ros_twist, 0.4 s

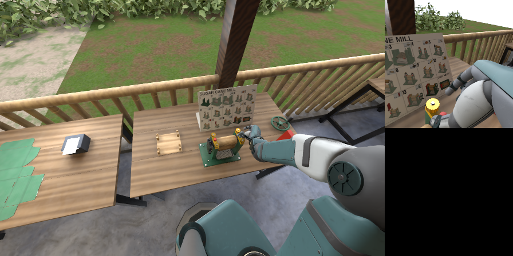R 408 424 996, -5 58 -81, 97 20 9, 27, tips 15 18 124, 15 76 126, 7 43 74. Base. Head 60 57. Camera -25 234 1628, 27 47 -84, 86 -50 0

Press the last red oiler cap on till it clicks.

twist: {linear: {x: 0.003, y: 0.004, z: 0.002}, angular: {x: -0.15, y: -0.08, z: 0.12}}
gripper: {position: 0.027}
thumb: {thumb_x: 0.000, thumb_y: 0.000, thumb_z: 0.000}
index: {index_x: 0.000, index_y: 0.000, index_z: 0.000}
middle: {middle_x: 0.000, middle_y: 0.000, middle_z: 0.000}
cmd_vel: {linear: {x: 0.000, y: 0.000}, angular: {z: 0.000}}
head: {pan: 0.00, tilt: 0.00}
